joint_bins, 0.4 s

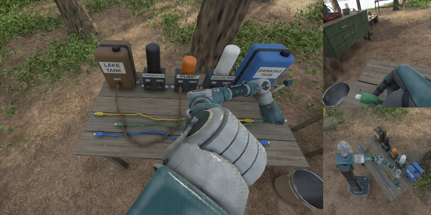R joints 27 43 126 68 -99 -70 134, -195 -675 872, -55 -39 -74, -58 82 1, 5, tips 16 32 124, 16 60 125, 6 45 63, -11 42 56, -22 42 50. Torso joints 751. Base. Head -53 56. Camera 92 -64 1461, 34 -44 -83, -80 -60 0

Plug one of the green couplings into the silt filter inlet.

172 95 89 189 122 116 110 0 130 134 126 129 122 125 128 128 128 128 128 128 128 128 128 128 128 128 128 128 128
